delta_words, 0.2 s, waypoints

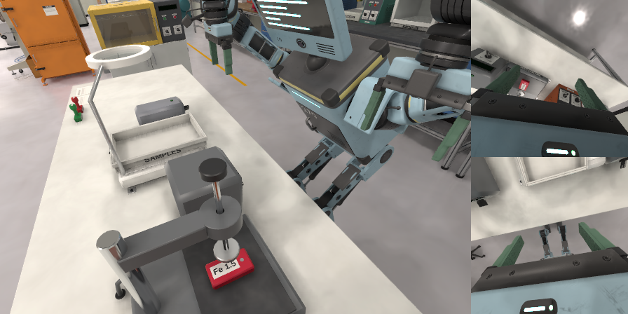R -63 240 798, 0 100 0, -41 0 91, 110. L 269 253 361, -19 98 -10, 62 4 -78, 110. Camera 537, -5 61 79, 100 7 0

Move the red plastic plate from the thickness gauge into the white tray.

R right 0 L right 9 down 44 near 37 tipnear 2 ccw 3 tipleft 3
